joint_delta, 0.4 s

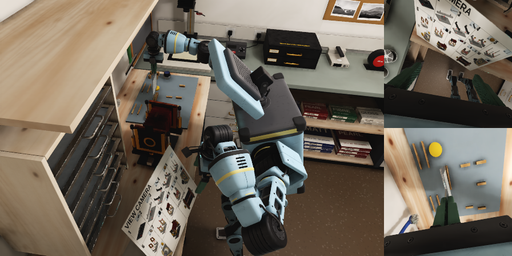R joints 131 55 -120 45 107 -92 85, 533 -605 234, 3 0 -100, -99 14 -3, 3. L joints 143 68 -83 132 115 -104 67, 317 289 353, 26 0 -97, 0 -100 0, 110. Torso joints 479. Base. Camera 388 923 1175, -5 -73 -68, -100 4 3

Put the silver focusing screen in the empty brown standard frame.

R606496497604497421440501 L497500498500498502499500 T501 B500500500
